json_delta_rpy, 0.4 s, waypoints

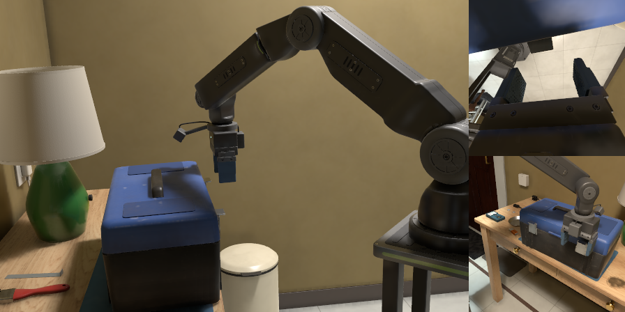R 544 -89 166, 0 0 -100, 74 -67 0, 79. Camera -220 798 496, 62 -75 -24, -78 -63 -5

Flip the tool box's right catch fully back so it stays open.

{"arm": {"position": {"x": 18.0, "y": 20.1, "z": -14.6}, "grip": 0.22}}
